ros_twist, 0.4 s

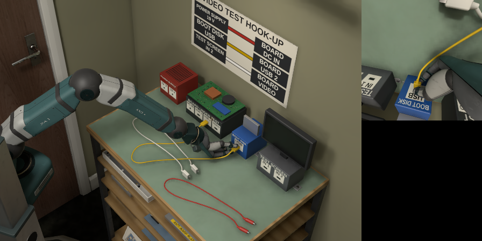R 428 -657 40, 41 -91 -2, 13 8 -99, 1, tips 15 36 124, 17 59 126, 7 46 62. Base. Camera -802 -910 1382, 67 25 -70, 34 -94 0

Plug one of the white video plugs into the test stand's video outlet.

twist: {linear: {x: -0.004, y: 0.004, z: 0.000}, angular: {x: 0.00, y: 0.00, z: 0.00}}
gripper: {position: 0.010}
thumb: {thumb_x: 0.000, thumb_y: -0.012, thumb_z: 0.000}
index: {index_x: -0.002, index_y: 0.010, index_z: 0.000}
middle: {middle_x: 0.000, middle_y: -0.005, middle_z: 0.018}
cmd_vel: {linear: {x: 0.000, y: 0.000}, angular: {z: 0.000}}
